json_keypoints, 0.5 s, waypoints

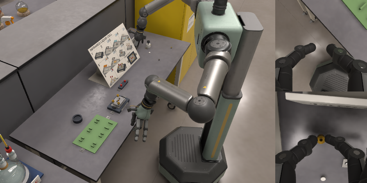R 502 -547 32, 18 -5 -98, -25 -97 0, 11, tips 0 -15 145, 23 88 140, 0 13 147, -23 89 140. L 446 373 135, 40 15 -90, 34 -94 -1, 17, tips 0 18 145, 23 -102 129, 0 -17 146, -23 -102 129. Base. Camera 368 1210 1146, 5 -74 -67, -100 -7 0
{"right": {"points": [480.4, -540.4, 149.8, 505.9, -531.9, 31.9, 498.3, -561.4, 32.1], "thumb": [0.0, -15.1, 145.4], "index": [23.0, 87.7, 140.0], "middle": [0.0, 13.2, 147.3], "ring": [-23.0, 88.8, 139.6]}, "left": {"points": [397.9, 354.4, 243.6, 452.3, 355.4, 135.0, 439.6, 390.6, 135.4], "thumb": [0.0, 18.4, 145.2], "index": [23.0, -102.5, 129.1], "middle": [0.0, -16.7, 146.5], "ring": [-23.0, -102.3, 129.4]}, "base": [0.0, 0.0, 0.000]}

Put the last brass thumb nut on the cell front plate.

{"right": {"points": [479.0, -538.2, 165.7, 502.9, -534.3, 47.8, 498.2, -553.7, 47.9], "thumb": [0.0, -10.4, 144.0], "index": [23.0, 90.6, 138.4], "middle": [0.0, 5.2, 144.4], "ring": [-23.0, 90.6, 138.4]}, "left": {"points": [398.1, 354.6, 243.5, 452.5, 355.4, 134.9, 439.7, 390.8, 135.2], "thumb": [0.0, 18.5, 145.2], "index": [23.0, -101.8, 129.7], "middle": [0.0, -16.8, 146.4], "ring": [-23.0, -102.2, 129.5]}, "base": [0.1, 0.1, 0.000]}
